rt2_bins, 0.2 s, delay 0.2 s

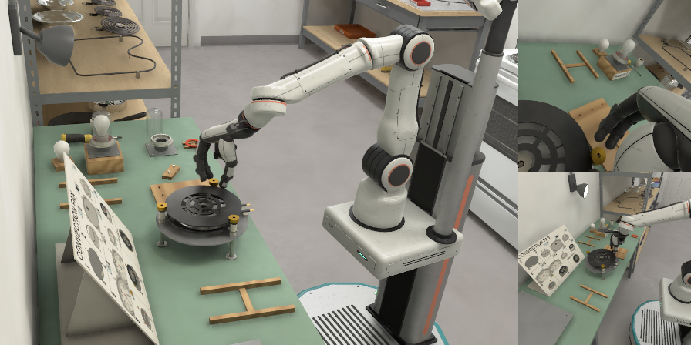R 550 -139 130, 8 5 -100, 36 -93 -2, 41, tips 21 34 176, 34 97 178, 9 97 178, -14 55 91, -30 55 84. Base. Camera 1146 1112 919, -44 -76 -48, -88 47 8

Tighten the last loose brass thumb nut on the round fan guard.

0 129 126 155 124 122 137 180 123 132 127 128 128 128 128 128 128 128 128 129 128 128 128 128 128 128
